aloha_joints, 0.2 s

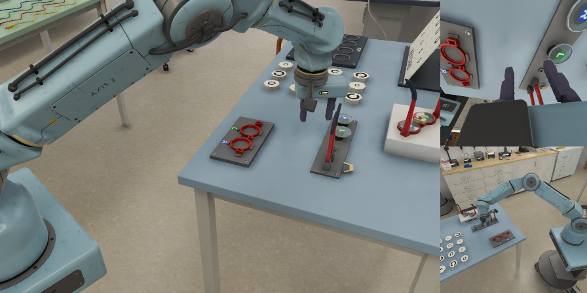R joints 31 56 32 70 -46 71 -67, 681 -162 68, 3 5 -100, 75 -66 -1, 46. Torso joints 490. Base. Camera 35 -595 534, 54 61 -58, 73 -69 -4
[0.546, 0.974, 0.554, 1.223, -0.805, 1.237, -1.163, 0.63, 0.490, 0.000, 0.000, 0.000]

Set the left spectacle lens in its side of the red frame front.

[0.463, 1.058, 0.442, 0.970, -0.794, 1.392, -0.988, 0.63, 0.490, 0.000, 0.000, 0.000]
